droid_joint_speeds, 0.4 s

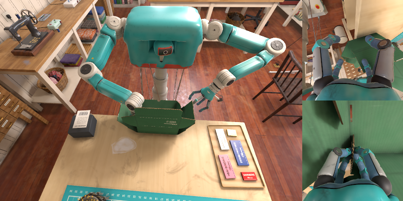R joints 67 31 -69 86 73 -87 21, 472 -110 950, 0 -1 -100, 71 70 0, 0, tips 0 -7 122, 7 0 123, 0 6 121, -9 0 122. L joints 33 80 -54 135 -109 40 101, 348 216 994, 28 -57 -78, 80 59 -14, 80, tips 0 47 124, 46 0 123, 0 -46 123, -46 0 123. Torso joints 548. Base. Camera 831 6 1683, -58 -7 -81, -8 100 -2

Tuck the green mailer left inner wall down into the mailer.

[0.00, 0.00, 0.00, 0.00, 0.00, 0.00, 0.00, 1.00, 0.000, 0.000, 0.000, 0.000, 0.000, 0.000, 0.000, 0.000, 0.000, 0.000, 0.000, 0.000, 0.38, -0.52, -0.06, 0.16, -0.50, 0.87, 0.79, 0.37, 0.000, 0.000, 0.000, 0.000, 0.000, 0.000, 0.000, 0.000, 0.000, 0.000, 0.000, 0.000, 0.001, 0.000, 0.000, 0.000]
